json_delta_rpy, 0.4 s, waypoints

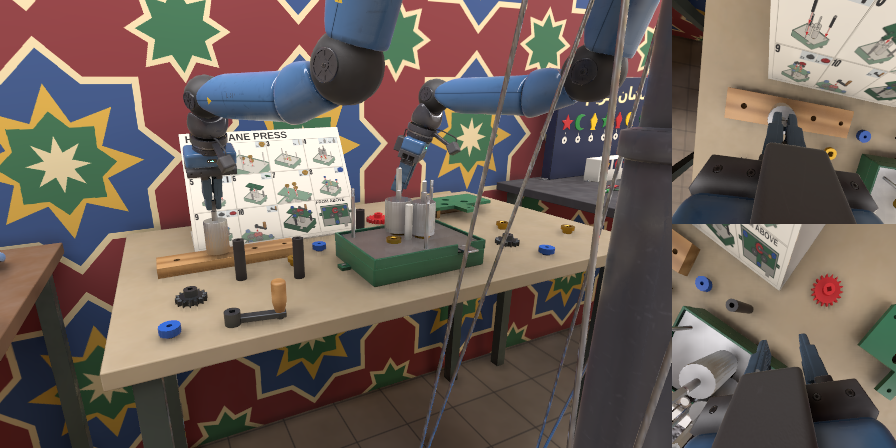R 516 -35 131, 24 24 -94, 71 -71 0, 42. L 530 416 138, 34 0 -94, 1 -100 0, 8. Base. Camera -348 511 337, 88 -38 -29, -40 -92 -2

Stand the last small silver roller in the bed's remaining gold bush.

{"right": {"position": {"x": -1.1, "y": -0.7, "z": 0.8}, "rotation": {"roll": 0.0, "pitch": -0.1, "yaw": -0.2}}, "left": {"position": {"x": -16.3, "y": -19.4, "z": 50.1}, "rotation": {"roll": 0.4, "pitch": -0.1, "yaw": -0.5}, "grip": 0.00}}
